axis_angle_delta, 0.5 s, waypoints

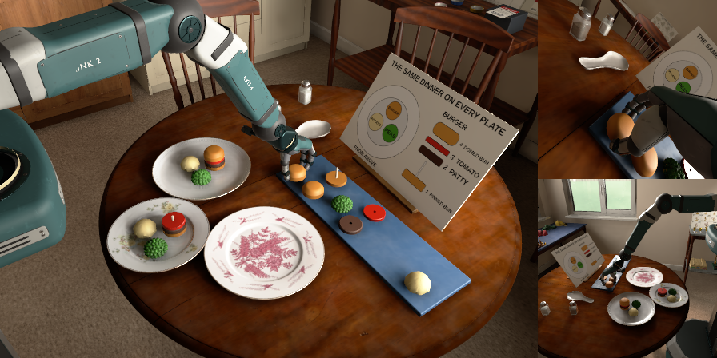R 713 112 34, 0 0 -100, 99 15 0, 49, tips 15 14 124, 24 78 125, 6 78 125. Base. Camera 115 -616 817, 43 62 -65, 82 -57 0

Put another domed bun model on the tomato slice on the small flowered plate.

position: -18.5 -0.2 3.4; rotation: 0.12 0.08 0.99 2.8; gripper: 3.4; thumb: 0.1 1.5 -0.2; index: -0.1 -0.8 -0.1; middle: 0.0 -0.8 -0.2
base: 0.0 0.0 0.0
